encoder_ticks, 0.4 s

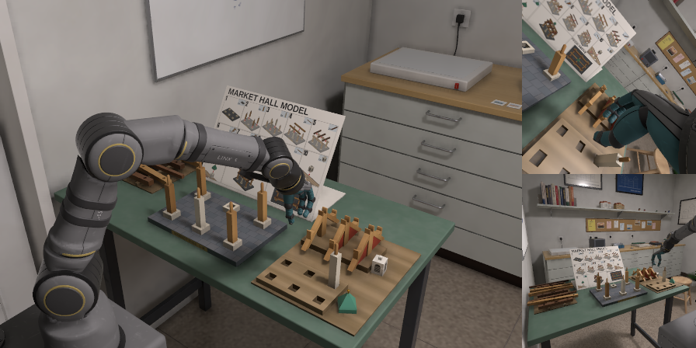R joints 43 15 20 99 18 34 -37, 522 -160 169, 0 1 -100, 100 -1 0, 27, tips 13 20 105, 17 59 105, 3 59 105. Torso joints 507. Base. Camera -295 -701 803, 69 54 -48, 62 -79 0
2538,2223,2272,3180,2255,2430,1629,27,13,20,105,17,59,105,3,59,105,507,0,0,2048

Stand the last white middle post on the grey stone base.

2616,2360,2252,3009,2271,2503,1503,27,13,19,105,18,60,105,3,59,105,507,0,0,2048
